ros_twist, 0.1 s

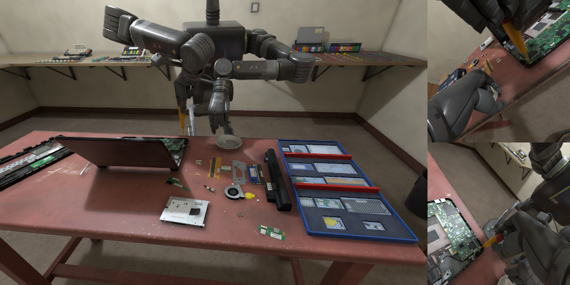R 458 -181 143, -1 -11 -99, -97 -23 3, 8, tips 16 30 124, 16 60 126, 7 45 63, -10 43 56, -22 41 51. L 450 -62 43, 0 0 -100, -94 33 0, 9, tips 15 -30 125, 15 -64 126, 6 -43 75, -10 -40 66, -21 -39 60. Base. Camera 1098 -164 399, -83 12 -54, 16 99 -2

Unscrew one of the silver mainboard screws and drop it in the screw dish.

right_twist: {linear: {x: 0.010, y: -0.001, z: -0.003}, angular: {x: 0.00, y: 0.01, z: -1.57}}
right_gripper: {position: 0.000}
right_thumb: {thumb_x: 0.000, thumb_y: 0.000, thumb_z: 0.000}
right_index: {index_x: 0.000, index_y: 0.000, index_z: 0.000}
right_middle: {middle_x: 0.000, middle_y: 0.000, middle_z: 0.000}
right_ring: {ring_x: 0.000, ring_y: 0.000, ring_z: 0.000}
right_little: {little_x: 0.000, little_y: 0.000, little_z: 0.000}
left_twist: {linear: {x: 0.000, y: 0.000, z: 0.000}, angular: {x: 0.00, y: 0.00, z: 0.00}}
left_gripper: {position: 0.009}
left_thumb: {thumb_x: 0.000, thumb_y: 0.000, thumb_z: 0.000}
left_index: {index_x: 0.000, index_y: 0.000, index_z: 0.000}
left_middle: {middle_x: 0.000, middle_y: 0.000, middle_z: 0.000}
left_ring: {ring_x: 0.000, ring_y: 0.000, ring_z: 0.000}
left_little: {little_x: 0.000, little_y: 0.000, little_z: 0.000}
cmd_vel: {linear: {x: 0.000, y: 0.000}, angular: {z: 0.00}}
